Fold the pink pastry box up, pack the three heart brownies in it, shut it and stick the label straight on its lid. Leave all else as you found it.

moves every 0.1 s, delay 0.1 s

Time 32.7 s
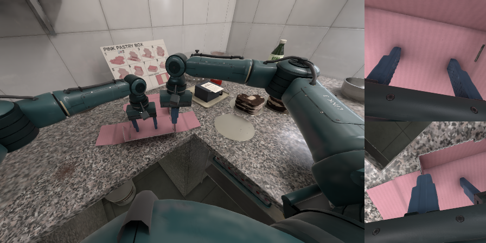C543 R491586344491599491403489478000e568534326 L457603350499600500403499476072e414542290 E485542

R499509512500500499500
R497498519503500500500
R495488528506500501500
R492487537507500501500
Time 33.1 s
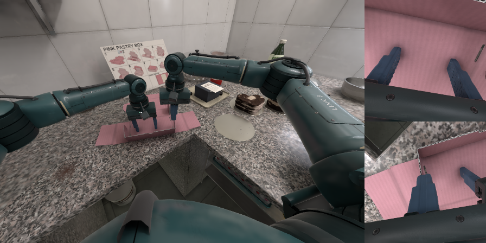C543 R490585352491599494403490477000e563534327 L457603349499600500403499476072e413542290 E485542

R490494542507500501500
R489499545508500502500e478498501
R490500546508500502500e476498500
R490500546508500502500e473501499
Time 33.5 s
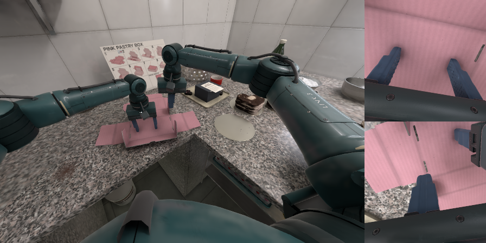C543 R486583368489599503403490476000e556533327 L458603349499600500403499476072e414542289 E485542

R490503544508500502500e469503499
R490511541508500502500
R491521535508500502500
R494532524508500501500
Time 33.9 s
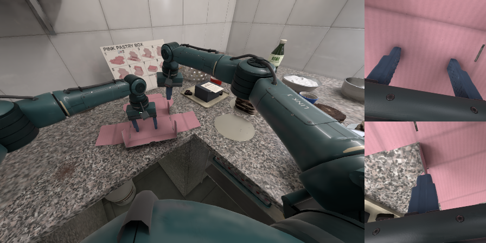C543 R481586388485598515404490475000e540537326 L458603349499600500403499476072e414542290 E485542

R496537513508500501500
R499525502505500501500
R501510494502500501500
R502499491502500500500
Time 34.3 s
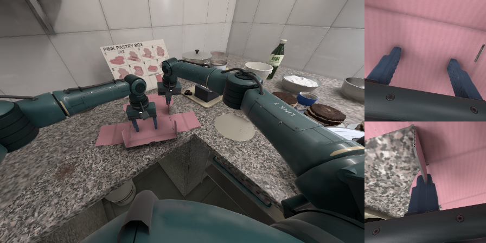C543 R480596393484596524404490474000e541542326 L458603349499600500403499476072e414542289 E485542

R502492488503499500500
R502489486503499501500
R503489485503500501500
R503490484503500501500e521489500
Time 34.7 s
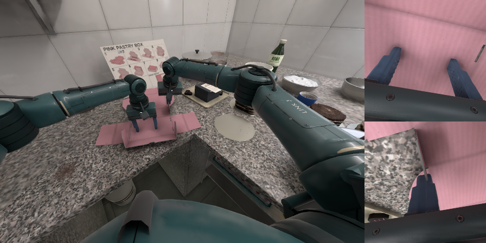C543 R481593389483594529404491474000e550539327 L458603349499600500403499477072e414542290 E485542

R503490484503500501500e520489499
R503493483503500501500e520491498
R504496482503499501500
R504499481503499501500
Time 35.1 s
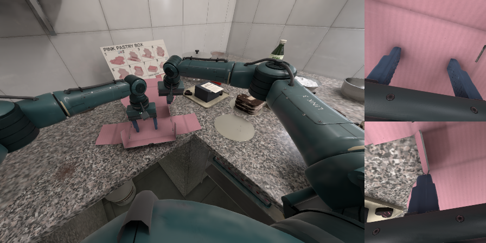C543 R482588383481591536404490473000e558535327 L458604349499600500403499477072e414542290 E485542

R504502481503500500500
R504505482503500500500
R504508482502500500500
R504510485501500500500
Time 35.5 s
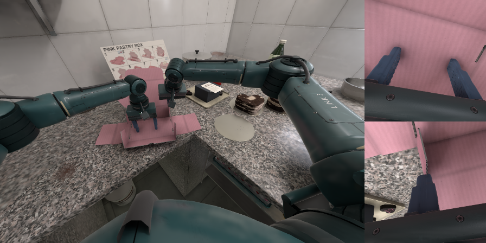C543 R484587375479588542404491472000e566533327 L458604349499600500403500476072e414543290 E485542

R503511489
R503511492
R503510494
R502508498
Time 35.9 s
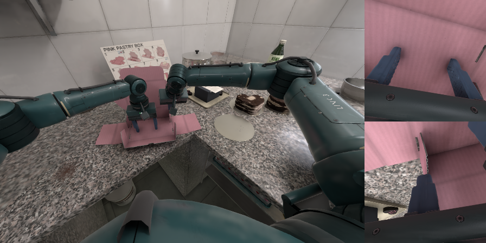C543 R485588369478587544405490472000e569534326 L458604349499600500403500476072e414543290 E485542

hold
hold
L499493500
L499481500
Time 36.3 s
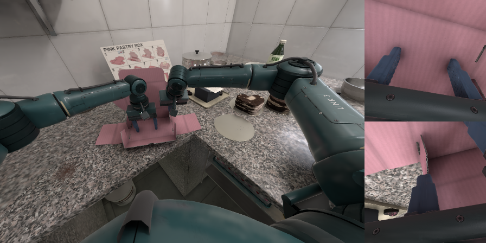C543 R485589368478588543405490472000e569534326 L458603349499600500403499476072e413542290 E485542

L498470498500498499500e495481497
L497467495500494500500
L496467493500480500500
L495469491500465500500
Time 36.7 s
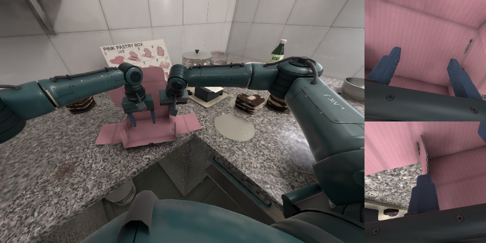C543 R485588368478588543405490472000e570534326 L457592348500600500404500472072e412535289 E485542

L490473488499459500500
L485479484499459500500e482486488
L479488481500458500500e476489484
L476497479500458500500e473493481
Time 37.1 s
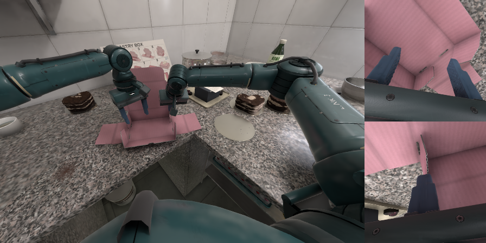C543 R485588368478588543405490472000e569534326 L453580342500600500435500424072e406529284 E485542

L475504479499458500500e474497480
L478511480499459500500e477502482
L486521485499463500500e483507487
L494527492499470499500e492509495
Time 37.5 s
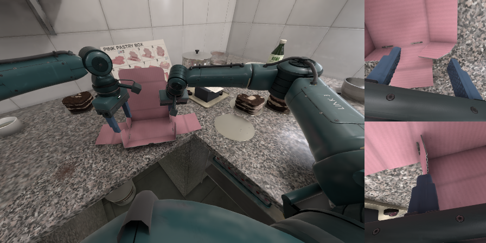C543 R485588368478588543405490472000e570534326 L443581332500600501493501400072e394528276 E485542

L498520502499483500500
L498508511500495500500
L498500517
L496500519500500500500
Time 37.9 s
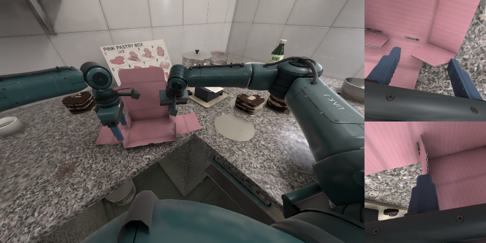C543 R485588368478588543405490472000e570534326 L441588332500600500521500402073e393530275 E485542

L496503519
L496506519
L496508519
L496511518501500501494
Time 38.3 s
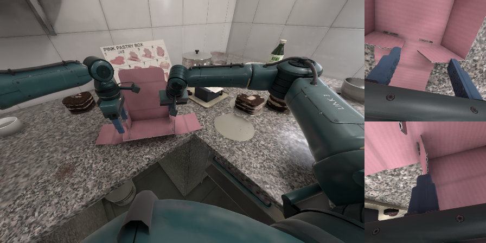C543 R485588368478588543405490472000e569534326 L439587339500600499521499402072e397531279 E485542

L497512515
L498512511501501500487
L499511506501501500500
L499508502
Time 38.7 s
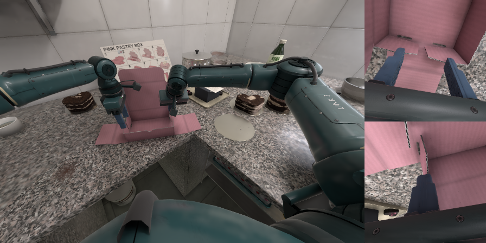C543 R485588368478588543405490472000e569534326 L438588345500600499521499402057e400532282 E485542

hold
R501504502
R502496501
R505488499498500499540e504490498
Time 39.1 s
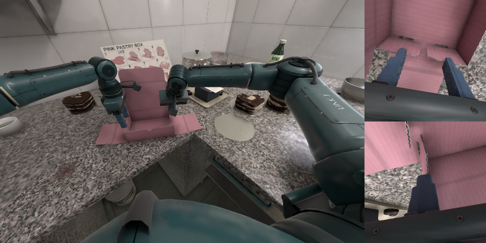C543 R486588368479588543404491472000e570533326 L438589346500600500521500402056e400533282 E485542

R518484493493500499540
R534487489487501499540
R543494490484501499540
R545501493483500499500
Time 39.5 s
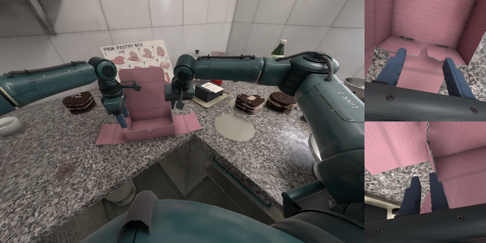C543 R494583365480592534404489474019e576531324 L438589346500600501521501402057e400533281 E485542

R543508498483500498500
R541515502483500498500e516507494
R530527502484500499500e507510498
R518534501485501499500
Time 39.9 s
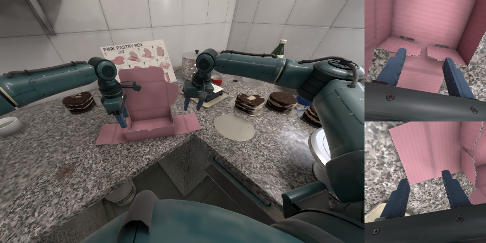C543 R513586364482598510404485477050e587533320 L438589346500600501521501402057e400533281 E485542

R508524501491501499500
R502508500497500499500
hold
hold
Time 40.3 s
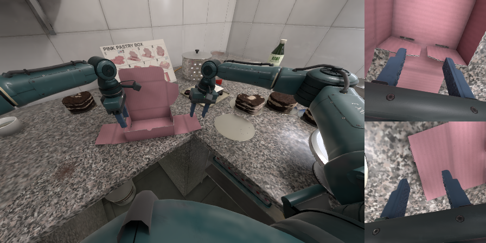C543 R518595364483598496404483480050e586537321 L438588346500600501521501402057e400532281 E485542

hold
hold
R499501502
hold
hold
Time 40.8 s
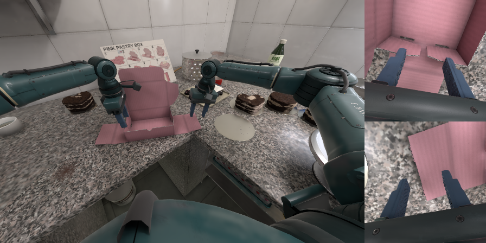C543 R518595364483599496404483480050e586537321 L438588346500600501521501402057e400532281 E485542

hold
Re501496499
Re500489499
Re497484500
Re497482499
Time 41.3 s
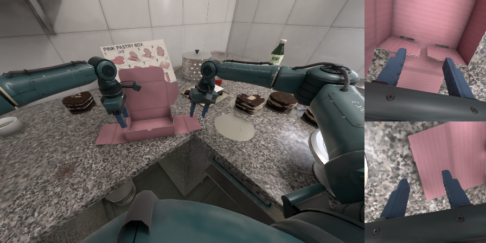C543 R518595364483599496404483480050e586535321 L438589346500600501521501402057e400533281 E485542

Re497484499
hold
hold
hold
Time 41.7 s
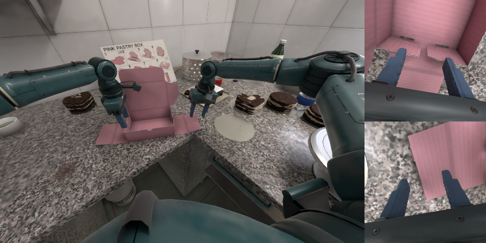C543 R518595364483599496404483480050e585530321 L438589346500600501521501402057e400533281 E485542

R496512500499500506500
R492521499498500511500
R492517499498500509500e503509500
R491507499499500504500e498501501
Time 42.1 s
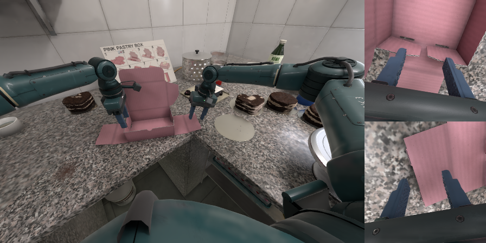C543 R516600364475597495405475480050e587534320 L438589346500600501521501402057e400533281 E485542

R491501499e496501502
R493499499
R495495500500500501500
R493490499500500502500
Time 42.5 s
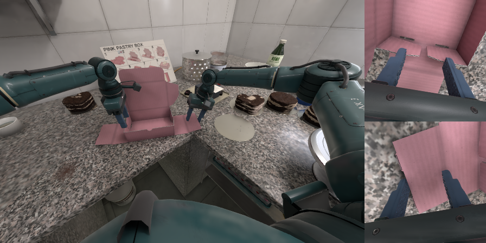C543 R513601363472596494406472480051e585534321 L438589346500600501521501402057e400533281 E485542

R490487499
R487488498500500499500
R483492496501499492500
R481498496502499486460 L500508500
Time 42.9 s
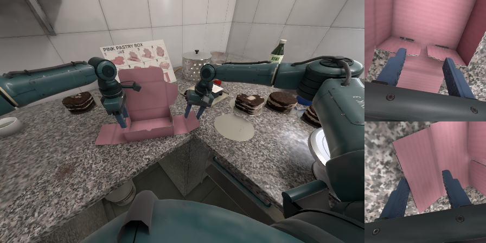C543 R510596363472596494406472481051e584532321 L438589346500600501521501402057e400533281 E485542

R486506498504500482460
R492513499504500482460e465491507
R496510500502500489462e477494504
R498503500501500496500
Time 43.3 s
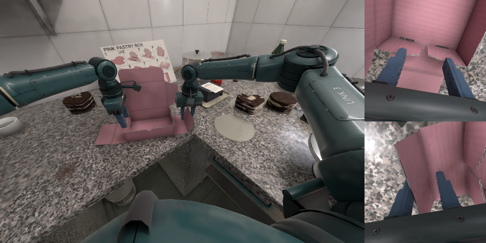C543 R505598361497600499402497479029e570527325 L438589346500600501521501402057e400533281 E485542

hold
hold
hold
hold
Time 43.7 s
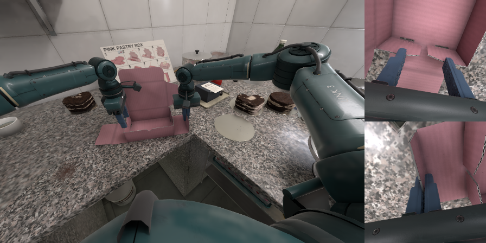C543 R504598361500600500402500479002e567526325 L438589346500600501521501402057e400533282 E485542

R499492502
R495482502
R490476500
R485475499
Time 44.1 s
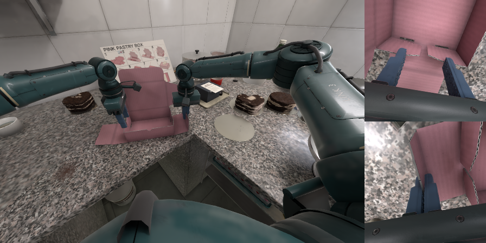C543 R503593361500600500402500479001e566524325 L438589346500600501522501402057e400533281 E485542

R479477497
R475481496
R473488496e478492499
R476494496499500500512
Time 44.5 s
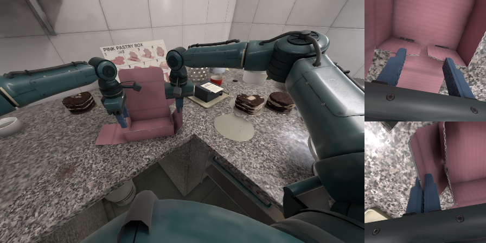C543 R494584359501600500402501479001e558520324 L438589346500600501522501402057e400533281 E485542

R485498498
hold
hold
R501500501500500502527
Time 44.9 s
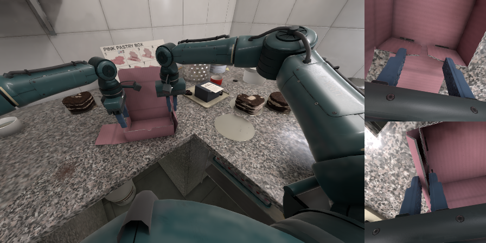C543 R489582358501600500402501479013e555519324 L438589346500600501522501402057e400533281 E485542

R512499504499500508500
R526497507497500515500
R534493508494500524500
R535492508493500530500
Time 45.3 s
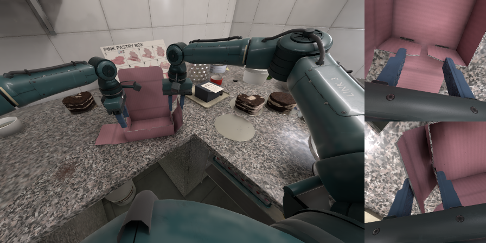C543 R496581360484599497404484479040e573524323 L438589346500600501521501402057e400533281 E485542

R535503508492500533500e564532482
R533516507492500534500
R520528505493500531500
R504533503495500526504
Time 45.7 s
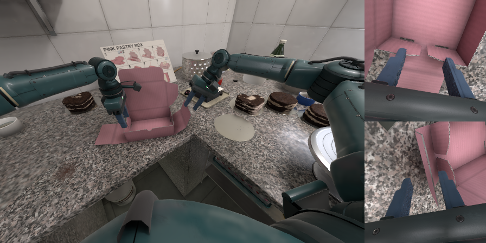C543 R510582363444582487420442483040e594535317 L438589346500600501521501402057e400533281 E485542

R483529501497500518500
R468521501498500509500
R464510496499500504500e483507510
R469501492e488499507
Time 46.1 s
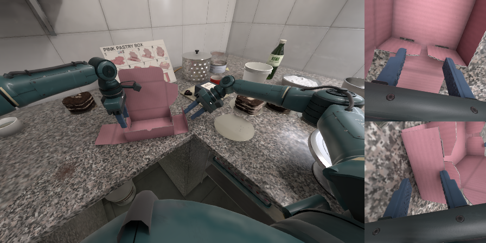C543 R505594363423561483440421486045e594549316 L438589346500600501521501402057e400533281 E485542

R476492491501500496500e491489506
R479487492502501491496
R478489494507505485500
R476493496513508481500
